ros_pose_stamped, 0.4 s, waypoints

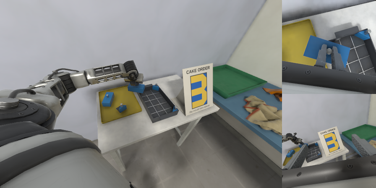R 329 -321 432, 80 60 -7, 60 -80 2, 110. L 542 380 131, 51 23 -83, 42 -91 0, 14. Head 34 42. Camera 109 47 523, 62 42 -67, 56 -83 0
right_pose: {position: {x: 0.3292, y: -0.3207, z: 0.4325}, orientation: {x: -0.691, y: -0.239, z: -0.649, w: 0.210}}
right_gripper: {position: 0.1100}
left_pose: {position: {x: 0.5424, y: 0.3803, z: 0.1312}, orientation: {x: -0.934, y: -0.204, z: -0.287, w: 0.062}}
left_gripper: {position: 0.0136}
head: {pan: 0.593, tilt: 0.734}

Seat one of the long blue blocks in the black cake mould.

right_pose: {position: {x: 0.3291, y: -0.3210, z: 0.4324}, orientation: {x: -0.691, y: -0.239, z: -0.649, w: 0.210}}
left_pose: {position: {x: 0.5709, y: 0.3081, z: 0.1303}, orientation: {x: -0.855, y: -0.426, z: -0.264, w: 0.133}}
left_gripper: {position: 0.0000}
head: {pan: 0.590, tilt: 0.734}
